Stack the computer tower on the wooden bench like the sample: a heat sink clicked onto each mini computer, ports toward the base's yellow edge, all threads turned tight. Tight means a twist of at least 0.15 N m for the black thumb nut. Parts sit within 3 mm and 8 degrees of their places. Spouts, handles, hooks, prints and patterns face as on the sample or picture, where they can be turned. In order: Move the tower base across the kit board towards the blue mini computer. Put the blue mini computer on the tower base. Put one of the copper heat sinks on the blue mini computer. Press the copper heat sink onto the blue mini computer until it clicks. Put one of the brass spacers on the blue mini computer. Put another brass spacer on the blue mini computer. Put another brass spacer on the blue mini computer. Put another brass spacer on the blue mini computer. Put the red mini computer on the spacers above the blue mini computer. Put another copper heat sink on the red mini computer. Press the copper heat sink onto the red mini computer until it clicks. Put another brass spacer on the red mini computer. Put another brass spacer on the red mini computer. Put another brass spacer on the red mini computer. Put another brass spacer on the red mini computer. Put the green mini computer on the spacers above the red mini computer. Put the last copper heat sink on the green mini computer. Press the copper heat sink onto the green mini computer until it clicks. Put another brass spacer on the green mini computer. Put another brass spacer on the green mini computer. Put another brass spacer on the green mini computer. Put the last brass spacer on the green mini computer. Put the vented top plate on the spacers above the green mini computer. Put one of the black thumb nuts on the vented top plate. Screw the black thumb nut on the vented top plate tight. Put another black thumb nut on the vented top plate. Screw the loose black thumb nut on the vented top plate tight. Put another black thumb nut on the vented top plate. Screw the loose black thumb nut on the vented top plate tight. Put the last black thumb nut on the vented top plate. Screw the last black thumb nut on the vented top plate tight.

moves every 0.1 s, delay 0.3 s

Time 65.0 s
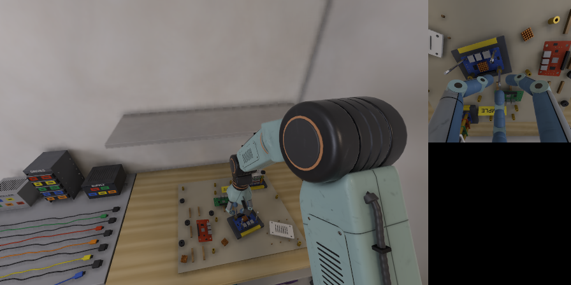C534 R529649355500600501407500537024t500480646i517510647m482510647e543526293

R510509527499502500500
R512522533500503500500
R513528536500503500500
R514530538500503500500
R514530537501503500500
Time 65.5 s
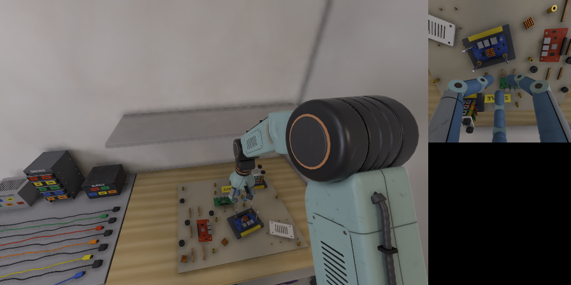C534 R533647366500600500408500540024t500480646i517510647m482510647e545530299

R513528535501503500500
R511522528501502500500
R508515519501502500500
R504508510
hold
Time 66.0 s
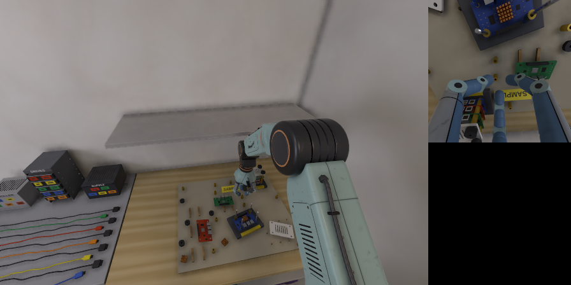C534 R541662385500600499410500544024t500480646i517510647m482510647e547547316

hold
hold
R500511500
R499522500
R499524500
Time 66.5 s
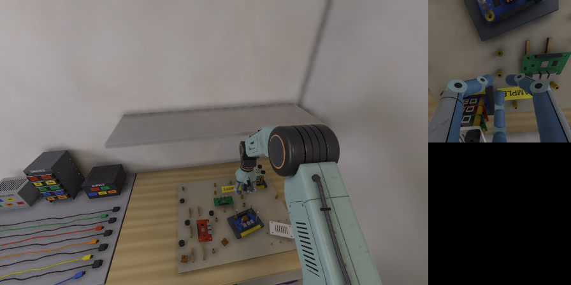C534 R542664388500600500411500545024t500480646i517510647m482510647e547549318

R500519501
R500511500
hold
hold
hold
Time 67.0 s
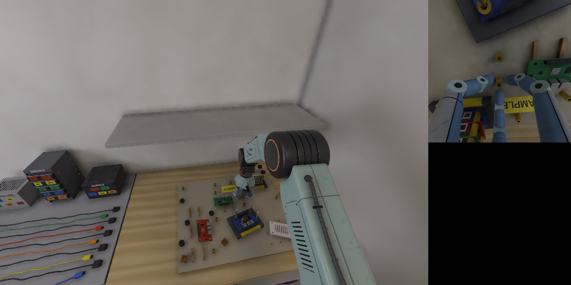C534 R542674388500600500411500545024t500480646i517510647m482510647e547555322

Rt500510500i496497500m505498500
hold
Rt500505500i495497500m505498500
Rt500503500i495497500m505497500
Rt500501500i499500500m501499500
Rt500505498i495498497m505497497
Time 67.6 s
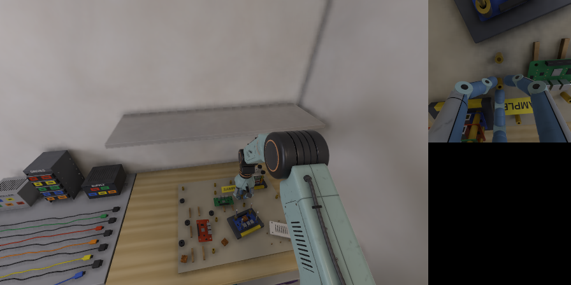C534 R541674388500600500411500545013t500488647i514508647m487508647e547555322

Rt500505497i494497496m506497496
Rt500504498i496497497m504498497
R500494500m503498498
R501483499t500503499i496498498
R501471496500497500500
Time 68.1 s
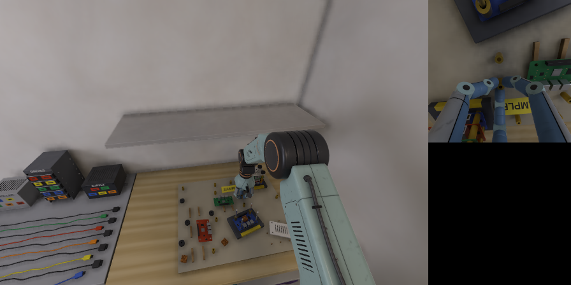C534 R541674388500600500411500545008t500490646i511507646m489507646e547555322

R502461491500493500500
R504460484500488499500
R506465479500485499500
R507474476499483500500t500504498m504498498
R507481476499482500500i495497498m505498498
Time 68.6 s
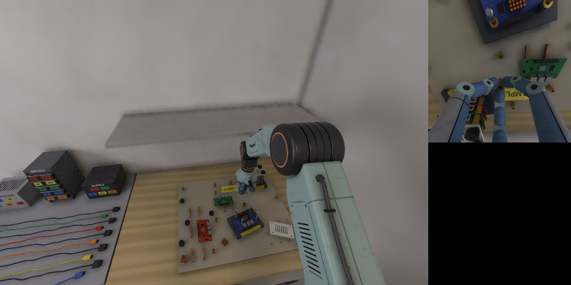C534 R543658384500600501407500536008t500490646i511507646m489507646e548543314

R506487476500483500500
R506490476500483500500t500505498m505497498
R507490476499483500500t500504498m504497498
R507491476499483500500t500503499i496498498m503498499
R506492476500483499500
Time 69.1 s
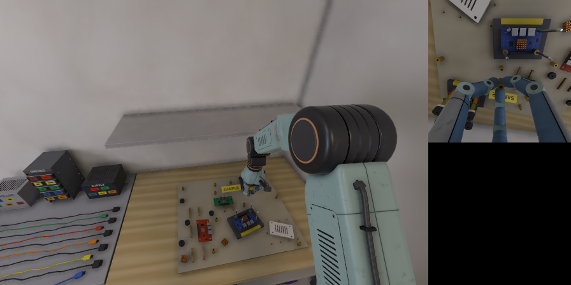C534 R546648370500600501400500504008t500490646i512507646m489507646e550531301

R506493476500483499500
R506495478499484500500
R506498480499485500500
R504502485500488500500
R503508490500493500500
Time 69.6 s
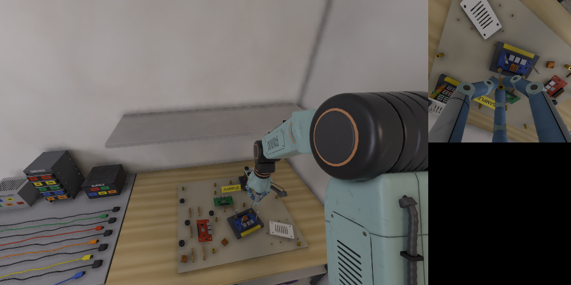C534 R549644357500600500404500472008t500490646i512507646m489507646e552524291

R502509494499496500500
hold
hold
hold
hold
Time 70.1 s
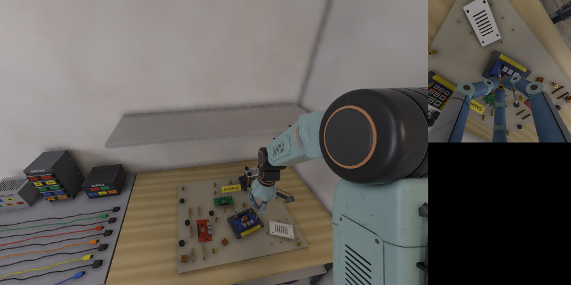C534 R551646352500600500409500459008t500490646i512507646m489507646e552523290

R500502501
R500504502
R501505502501501500500
R501505501
R501505500
R500505500
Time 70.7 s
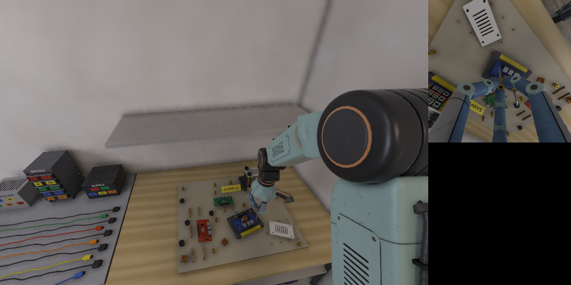C534 R551647353500600500408500460008t500490646i512507646m489507646e552523290

R500505500
R500504500
R500502500
R500501500
hold
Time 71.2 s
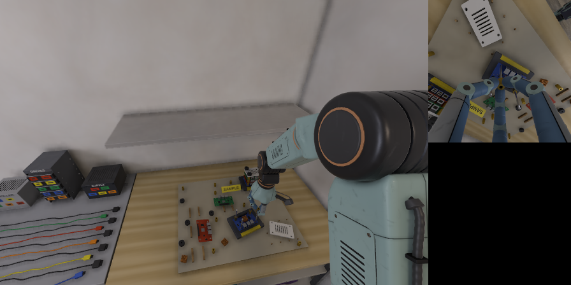C534 R551650353500600501408500460008t500490646i512507646m489507646e552525292

hold
R500507500
R500515500
R500521500
R500523501
R500524500
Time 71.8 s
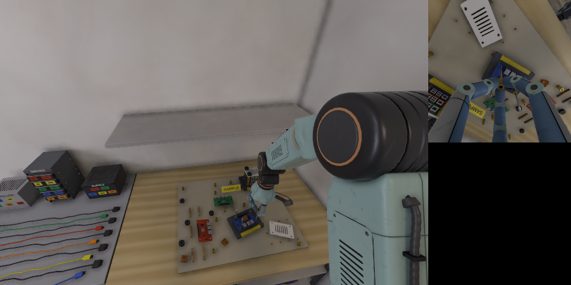C534 R551653353500600501408500460008t500490646i511507646m489507646e552526295

R499524500
R499520500
R500515500
R500508500
hold
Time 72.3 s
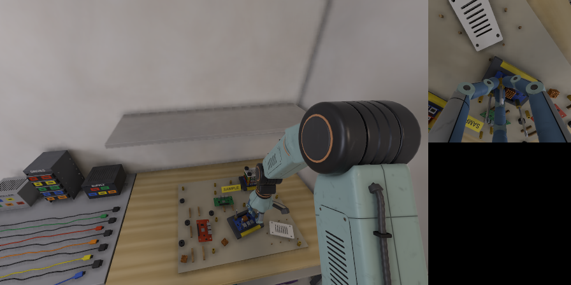C534 R551665353500600500408500460008t500490646i512507646m489507646e552532303

R500500500
hold
Ri497499499m502499499
Rt500501500i499500500m501500500
R500499500t500499500i501501500m499501500
Rt500497500i503501500m497501500
Rt500495500i504502500m495502500
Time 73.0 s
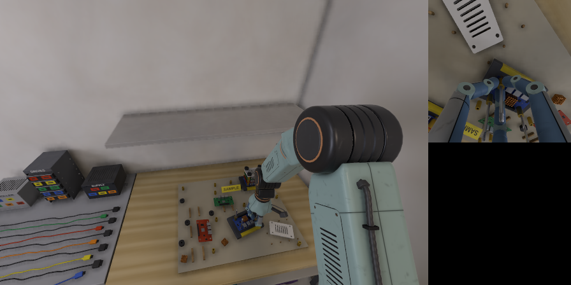C534 R551668353500600501408500460009t500490647i512507646m489507646e552533304

Rt500491500i506503500m494503500
Rt500493500i503502500m496502500
hold
R500491500
R500480500
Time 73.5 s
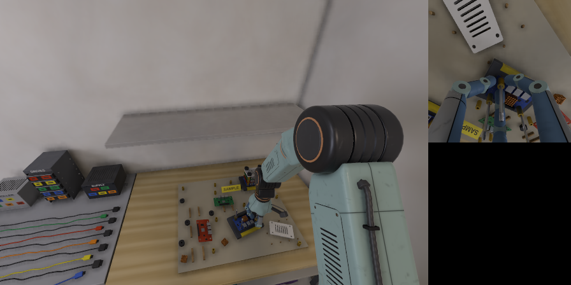C534 R551668353500600501408500460023t500481647i517510646m483510646e552533304

R500467500
R500457500
R499457503500502500500
R497464506500504500500
R495476511499507500500
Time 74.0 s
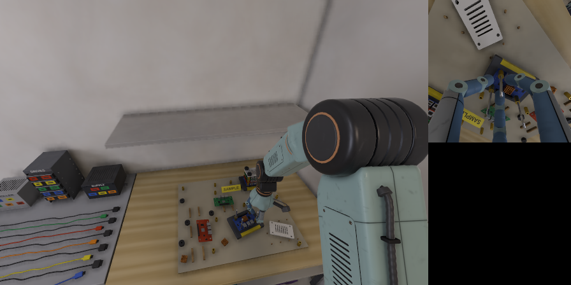C534 R551654353500600501408500460024t500480647i518510646m483510646e552526295

R494489516499511500500
R492498522499514500500
R490503524500515500500
R490505526500517500500
R490506525500517500500
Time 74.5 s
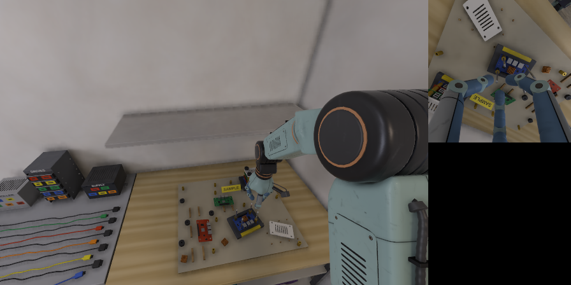C534 R548643360500600500403500476024t500480647i518510646m483510646e551525293

R490511525500516501500
R491517523500515501500
R494527516501511500500
R497537508501505500500
R499535502500502500500
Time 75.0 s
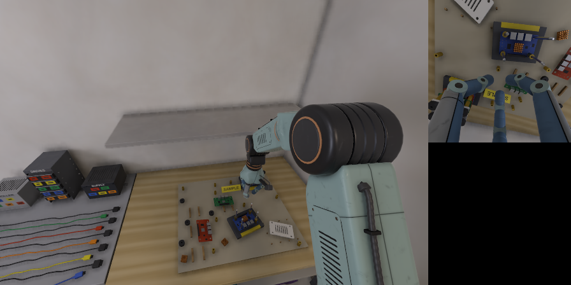C534 R543649374500600499400500507024t500480647i517510646m483510646e549534304

R500526500
R500514500
hold
hold
hold
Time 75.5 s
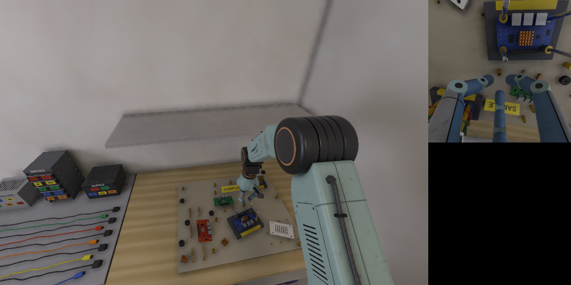C534 R542664376500600500401500512024t500480647i517510646m483510646e547542312

R500511500
R500522500
R500524500
R500519500
R500511500
hold
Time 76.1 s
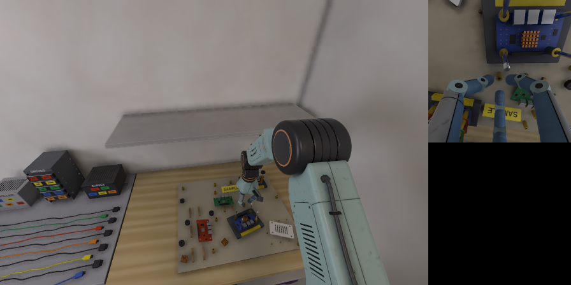C534 R542670376500600499401500512024t500480647i517510646m483510646e547546316

hold
hold
Rt500505500i496498500m504497500
hold
Rt500505500i496498500m504497500
Rt500505500i496497500m504498500
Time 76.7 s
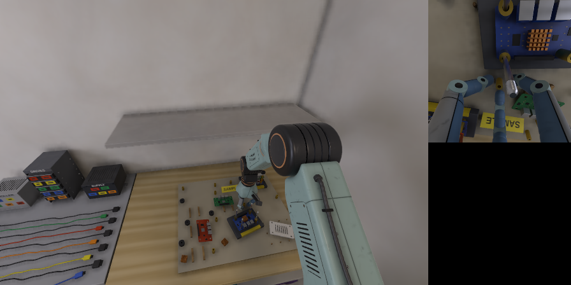C534 R542674376500600500401500512024t500480647i517510646m483510646e547548317

Rt500505500i496497500m504498500
Rt500501500i499499500m501500500
Rt500503498i495498497m505497497
hold
R500494500t500505498i495498498m505496498
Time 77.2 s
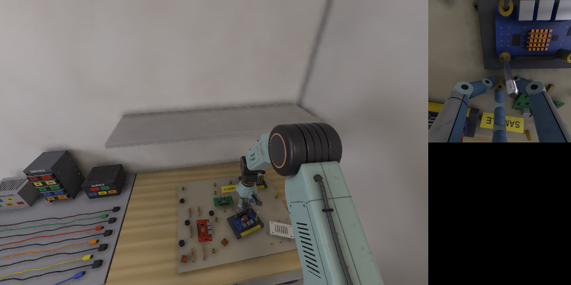C534 R542674376500600500401500512010t500488647i512506647m488507647e547548317

R500482499m505497498
R499469497500501500500
R498458493500503500500i496497498
R496454485500506500500
R493456475500509500500i495496497m505496497
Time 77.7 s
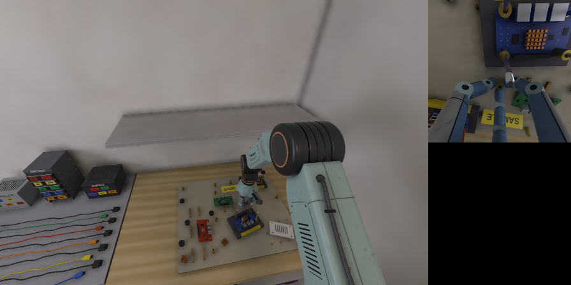C534 R542668375500600500401500513008t500489646i511507646m489507647e547543313

R491463466500513500500i494496497m506496497
R489475459499516500500t500505498
R488485457499517500500
R489492458499517500500
R491500466499513501500
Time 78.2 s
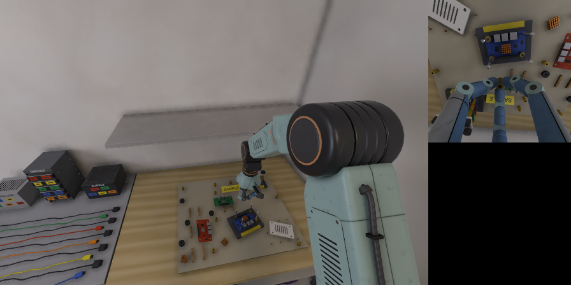C534 R539648365500600501404500527008t500489646i511506646m489506646e547529298

R494509479499508501500
R497511490499504500500
hold
hold
hold
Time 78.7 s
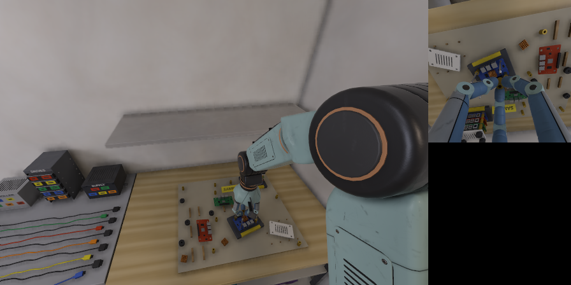C534 R534646345500600500414500551008t500489647i511506646m489506646e546521286

hold
R500501500
R501503500500501500500
R501504501
R501504501
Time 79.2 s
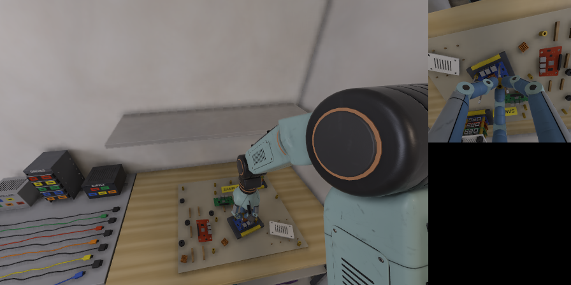C534 R533647345500600500414500552008t500489647i511506646m489506646e546521286

R501504501
R500505500
R500505500
R500505500
R500503500
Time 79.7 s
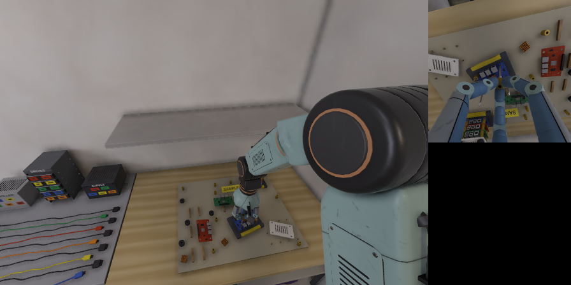C534 R534649345500600500415500552008t500489647i511506646m489506646e546522288

hold
hold
R500507500
R500515500
R500520500
